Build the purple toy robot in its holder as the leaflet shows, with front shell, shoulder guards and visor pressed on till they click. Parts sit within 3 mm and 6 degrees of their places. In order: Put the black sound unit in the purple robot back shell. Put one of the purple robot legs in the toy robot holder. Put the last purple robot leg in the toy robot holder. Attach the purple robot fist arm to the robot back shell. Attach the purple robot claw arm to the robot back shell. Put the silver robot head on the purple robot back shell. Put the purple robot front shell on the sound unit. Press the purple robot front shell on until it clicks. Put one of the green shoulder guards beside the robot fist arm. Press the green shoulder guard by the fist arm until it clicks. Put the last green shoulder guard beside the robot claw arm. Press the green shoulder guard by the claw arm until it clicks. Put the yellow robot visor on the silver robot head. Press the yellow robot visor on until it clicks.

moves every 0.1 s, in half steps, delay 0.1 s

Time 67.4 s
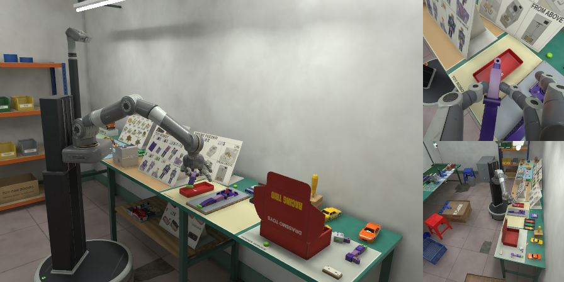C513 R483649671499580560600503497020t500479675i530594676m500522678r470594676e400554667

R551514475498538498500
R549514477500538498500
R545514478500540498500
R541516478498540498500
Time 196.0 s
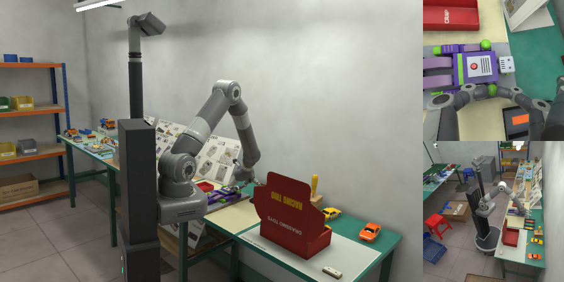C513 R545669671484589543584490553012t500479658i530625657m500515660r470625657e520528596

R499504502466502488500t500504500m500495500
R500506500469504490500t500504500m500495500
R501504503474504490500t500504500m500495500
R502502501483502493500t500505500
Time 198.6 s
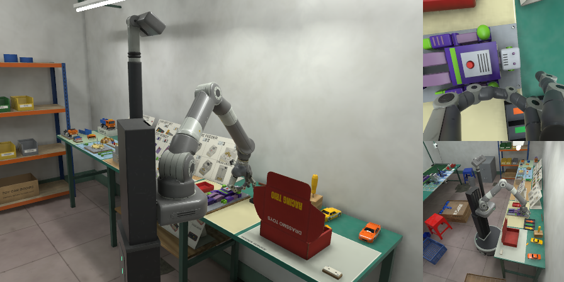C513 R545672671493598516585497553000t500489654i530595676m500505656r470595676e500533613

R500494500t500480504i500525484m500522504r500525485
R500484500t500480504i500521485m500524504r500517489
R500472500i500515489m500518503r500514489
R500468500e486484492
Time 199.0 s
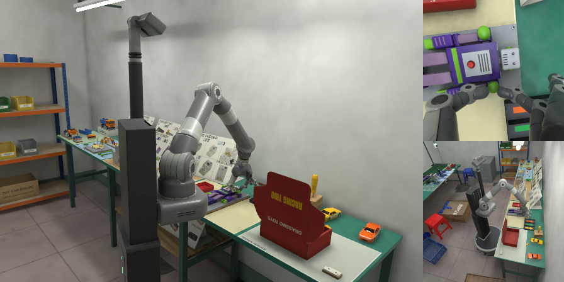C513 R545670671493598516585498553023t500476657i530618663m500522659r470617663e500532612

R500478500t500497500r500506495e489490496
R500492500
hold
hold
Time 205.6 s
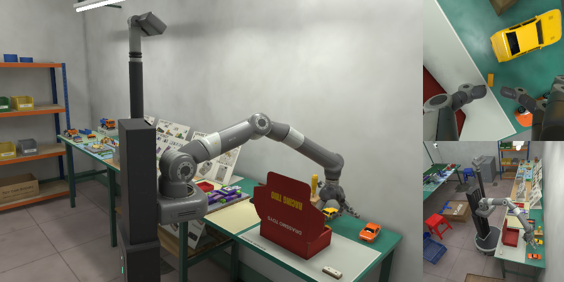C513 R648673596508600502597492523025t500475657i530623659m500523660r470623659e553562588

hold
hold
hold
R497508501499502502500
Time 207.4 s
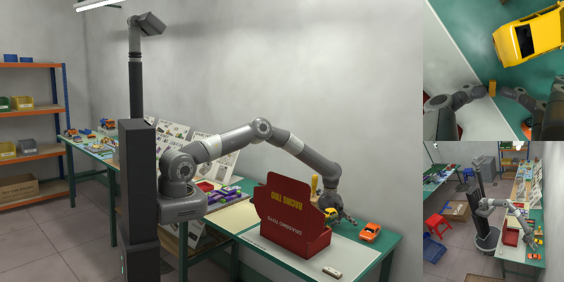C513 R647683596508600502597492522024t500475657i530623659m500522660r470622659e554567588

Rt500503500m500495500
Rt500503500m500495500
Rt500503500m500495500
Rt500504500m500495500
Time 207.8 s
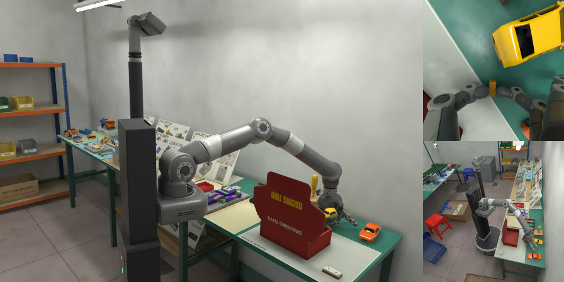C513 R647683596508600502597492522013t500480658i530622659m500516660r470622660e554567588

Rt500504500m500495500
Rt500504500m500495500
Rt500500499m500498498
Rt500502498i500501499m500495496r500501499
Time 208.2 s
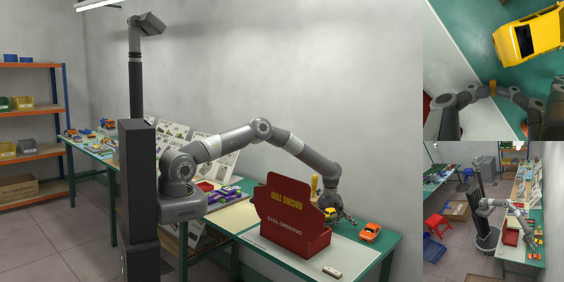C513 R647682596508600502597492522007t500483658i530622659m500512661r470622660e554567588

Rt500503497i500496503m500492495r500497503
R500496500t500504497i500492506r500493506
R500492500t500505497i500492506m500492496r500491507
R500488500i500495504r500492506
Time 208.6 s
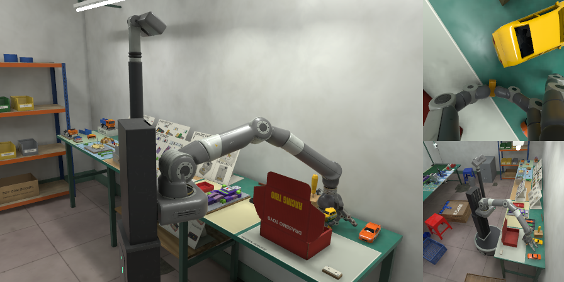C513 R647682596508600502597492522007t500482658i530613667m500512660r470617664e554567588

R500488500i500499501r500494504
R500482500i500500499r500496503
R500474500i500499500r500496503
R500472500r500496503
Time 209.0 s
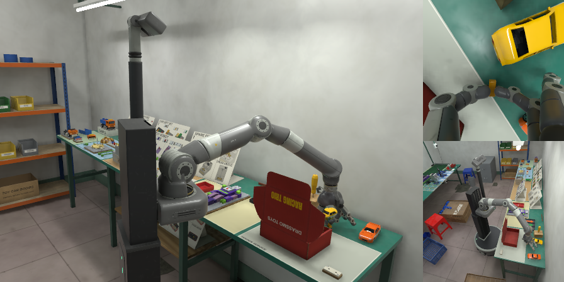C513 R647678596508600502597492522007t500482658i530607671m500512660r470610669e554565588

R498476499r500499501
R498484499
R500492500
hold
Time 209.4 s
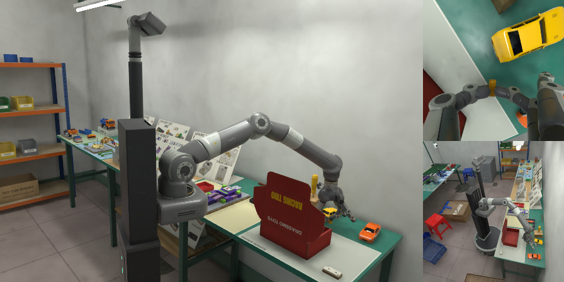C513 R647674596508600502597492522007t500482658i530602674m500512660r470607671e553562588

hold
hold
hold
R497484501
R487468502500498500500
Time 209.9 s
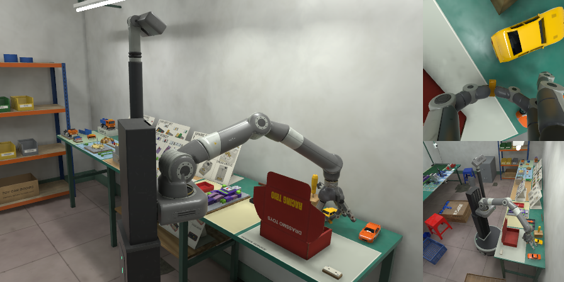C513 R647674596508600502597492522007t500482658i530602674m500512660r470607671e553562588

R460458510500494500500
R433458517500490500500e449430522
R415464525500488500500
R404474528500490500500
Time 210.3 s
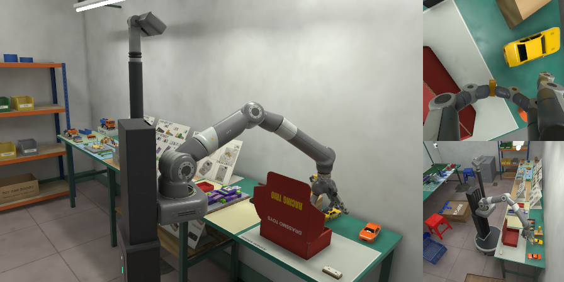C513 R636665598509600503596491527007t500482658i530602674m500512660r470607671e546551590

R402480532499490502500
R402482536499490502500
R403486542499492502500
R403488546499492502500
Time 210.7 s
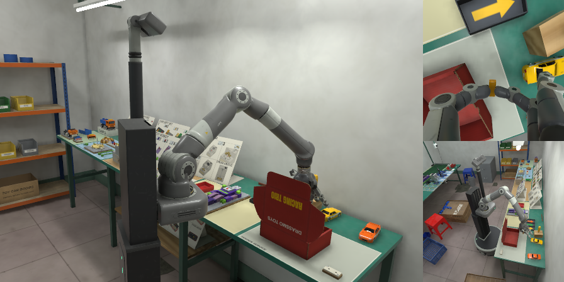C513 R615661606509600504593490534007t500482658i530602674m500512660r470607671e531535593

R405488550499490502500
R409488552499490502500
R411490556499492502500e438476520
R413492561499492502500
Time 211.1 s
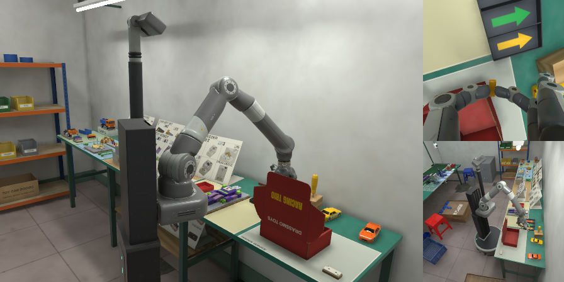C513 R594658617509600504591490541007t500482658i530602674m500512660r470607671e517526596

R415494565499492502500
R421494568499490502500
R425494572499490502500
R428494579499490502500
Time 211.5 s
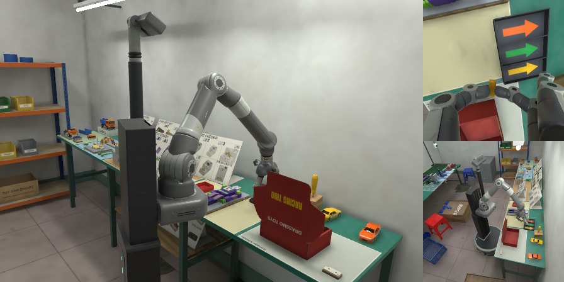C513 R575656632508600504588491547007t500482658i530602674m500512660r470607671e504522599

R432496584499490502500
R439498585500490500500
R442500587500490500500
R446500591502490501500e465520533
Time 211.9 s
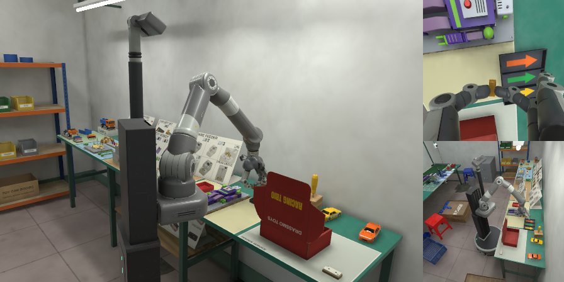C513 R561656650508600504584491553007t500482658i530602674m500512660r470607671e494522604

R453502595502490501500e470528538
R459504598500490500500e478532538
R463510599500490500500
R468514597502488501500
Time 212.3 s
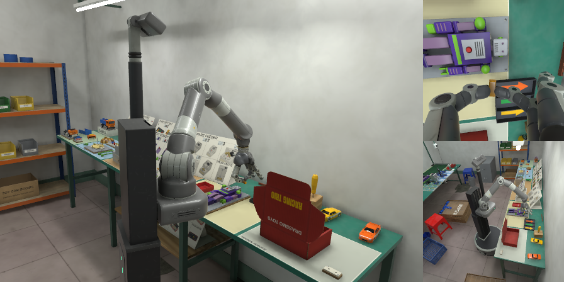C513 R552656669507600505580491559007t500482658i530602674m500512660r470607671e488528612

R475524585502488501500
R483534566503488499500
R492536539503492499500
R499528513
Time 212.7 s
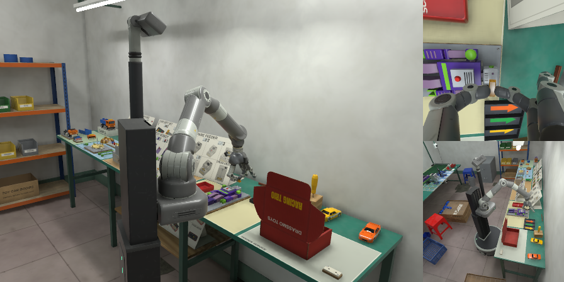C513 R545663689506600505574492566007t500482658i530602674m500512660r470607671e488538621

R502516501
hold
hold
hold
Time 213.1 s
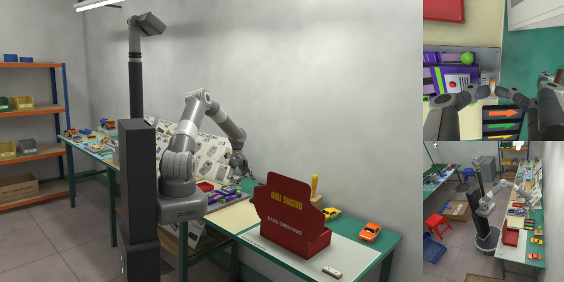C513 R545666690507600506574491567007t500482658i530602674m500512660r470607671e488541623

hold
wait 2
R498504499495496504500
R498506499493494508500
R500510500496498507500
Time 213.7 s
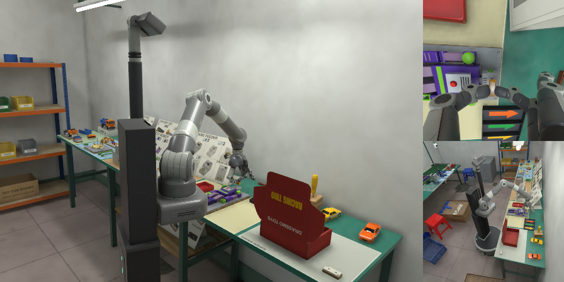C513 R545666689505600504573494568007t500482658i530602674m500512660r470607671e489542623

R500510500498500503500
R500512500
R500512500
R500510500
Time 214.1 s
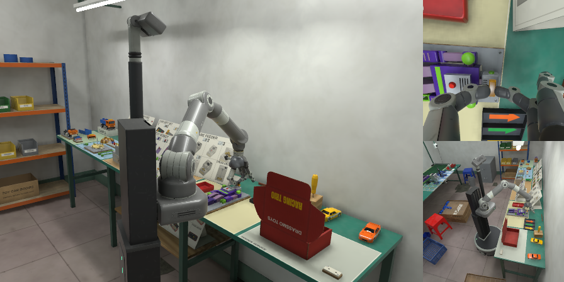C513 R545669690502600503573497569007t500482658i530602674m500512660r470607671e491544624

R500506500
hold
hold
hold
hold
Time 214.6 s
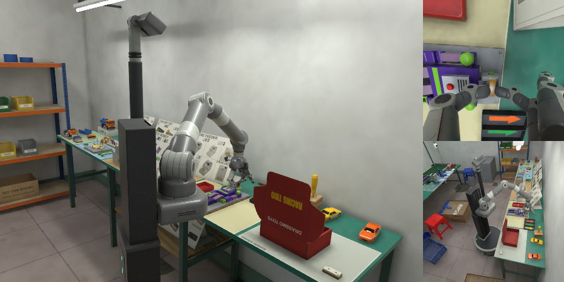C513 R545670690502600503573497569007t500482658i530602674m500512660r470607671e492545625

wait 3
Rt500503498i500503498m500496498r500501500
Rt500501500i500501500m500499500
Rt500498500m500502500
Rt500497500m500503500r500500501
Rt500495500m500505500r500500501
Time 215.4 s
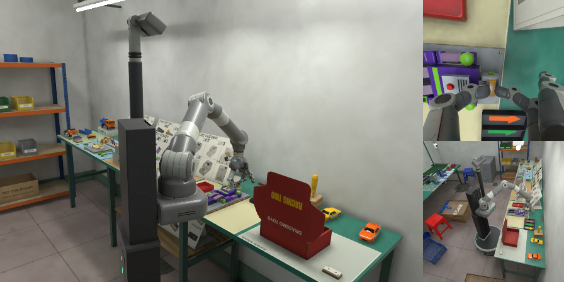C513 R545670690502600503573497569007t500482658i530602674m500512660r470607671e492545625

Rt500498500i500511493m500505500r500508495
Ri500516489m500504500r500511492
Ri500513491
R500496500r500511491
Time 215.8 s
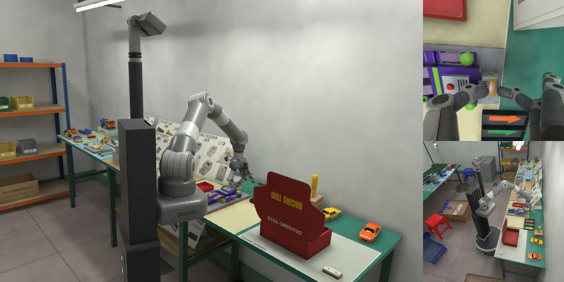C513 R545670690502600503573497569016t500479658i530611668m500517660r470612667e492545625

R500486500i500506495r500508493
R500484500i500505495
R499490497i500505496r500504497
Ri500505496
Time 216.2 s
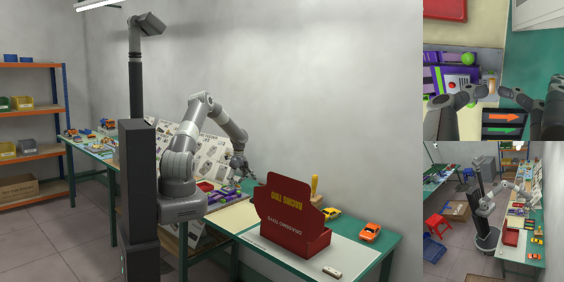C513 R545668690502600503573496569016t500479658i530619662m500518660r470623659e491544624

hold
Ri500505496
Rr500502498
hold
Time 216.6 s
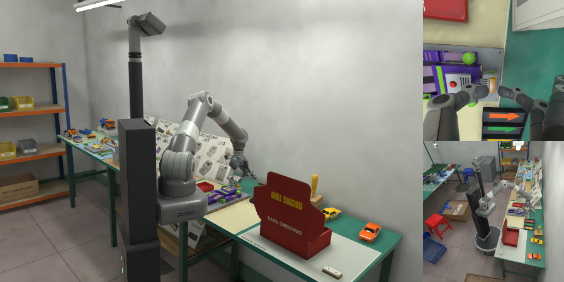C513 R545667689502600503573497569016t500479658i530624658m500518660r470623659e491544624

R500504500t500505500m500495500r500502498
R500512500
R501514498499500502500t500505500m500495500
Rt500504500m500495500
Rt500504500m500495500
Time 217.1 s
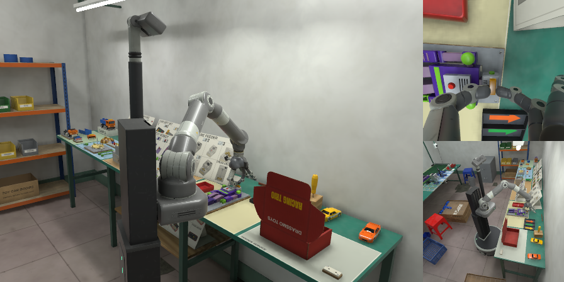C513 R545669689502600502573497569008t500483658i530623659m500514660r470622659e492545625

Rm500495500
Rt500504500m500495500
Rt500505500
hold
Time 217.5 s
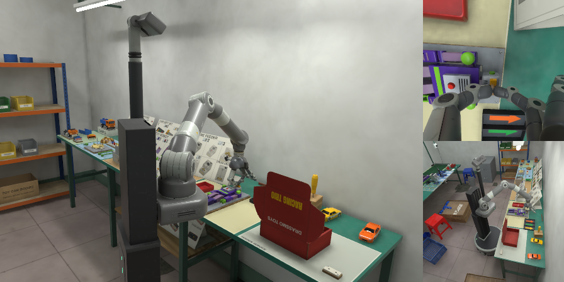C513 R545669689501600502573497569000t500487658i530623659m500508660r470622659e492545625

R500502500t500502498i500499500m500496497r500499500
R502504501i500497502m500495497r500498502
R502508501t500504497i500497502m500491495r500498502
R500514500t500511493i500499501m500481488r500499501
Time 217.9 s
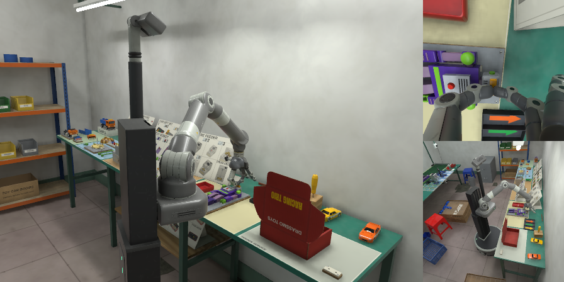C513 R545670689501600502573497569000t500488658i530619662m500508660r470619662e492545625

R500518500t500517489i500499501m500473480r500496503
R500522500t500517489i500498502m500473480r500493505
R500526500i500495503m500474482r500493505
R502526501i500495503r500493505
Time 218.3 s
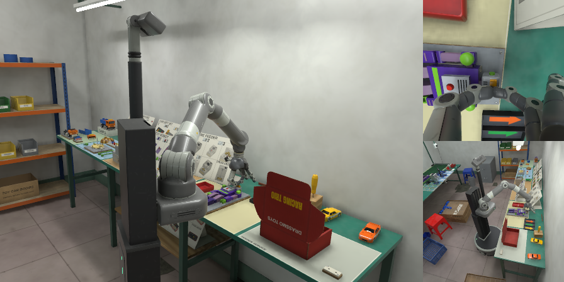C513 R545671689502600503573497569000t500489656i530614666m500505658r470615665e492546625

R502526501t500516491i500495503r500492505
Ri500492505
Ri500492505
Rr500495502
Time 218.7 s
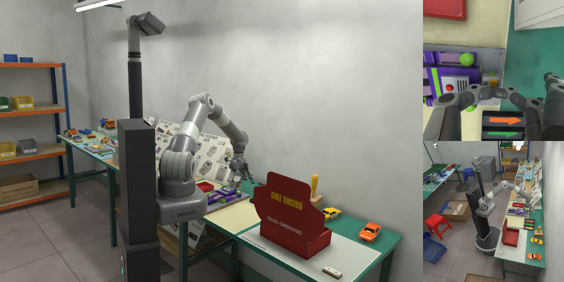C513 R545671689502600503573497569000t500489655i530607670m500505657r470606671e493546625

Ri500496502r500495502
R502520501t500513496i500500499m500479489r500499501
R500506500500500500500t500493511i500510493m500502508r500511494
R500492500t500465520i500516490m500533519r500516490e489494499
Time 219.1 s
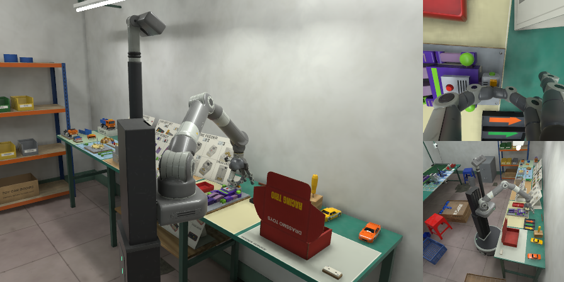C513 R545671689502600503573497569000t500489655i530601674m500505657r470601673e493546625

R498482499t500458519i500516489m500548518r500519486
R492466489t500456514i500514489m500549513r500515488
R489442475t500468505i500510492m500527504
R481420460t500483501m500510501
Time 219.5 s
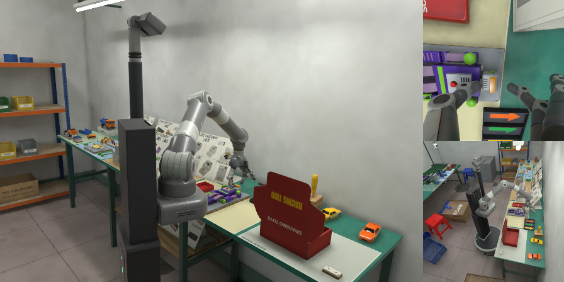C513 R545666689502600503573497569066t500457675i530618662m500546677r470621660e490542623

R473420446t500496499m500501500
R470432439t500501499
R470442439
R474458449t500501500
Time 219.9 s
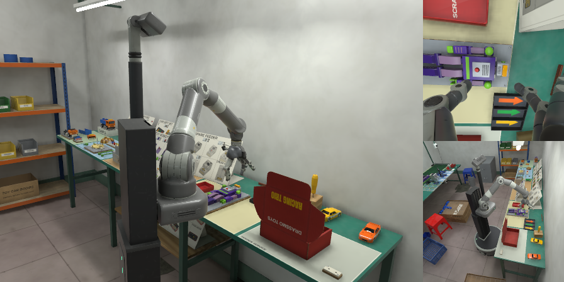C513 R539649678502600504573496569091t500442676i530625657m500555678r470625657e485527612

R481478464
R490494481
R498500492
hold
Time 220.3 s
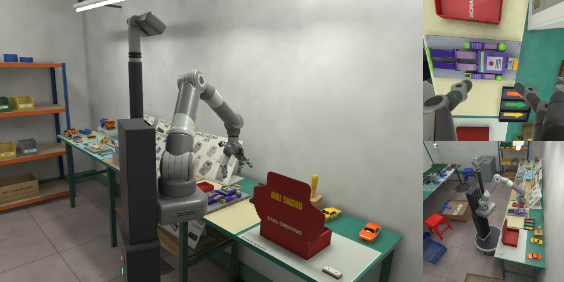C513 R535643670502600503573496569090t500442676i530625657m500555678r470625657e481519604

hold
hold
hold
hold
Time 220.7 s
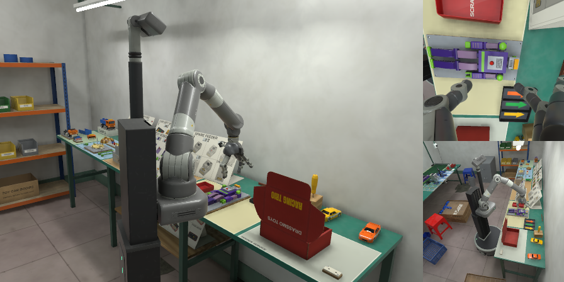C513 R535643670502600503573497569090t500442676i530625657m500555678r470625657e481519604

hold
hold
hold
hold
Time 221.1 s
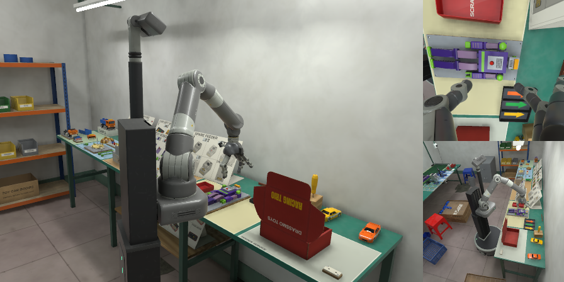C513 R535643670502600503573497569090t500442676i530625657m500555678r470625657e482519604

hold
hold
hold
hold
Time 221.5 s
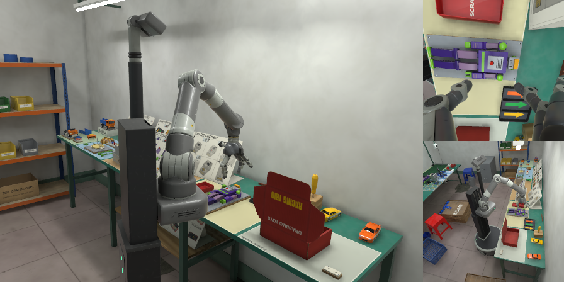C513 R535643670502600503573497569090t500442676i530625657m500555678r470625657e482519604

done
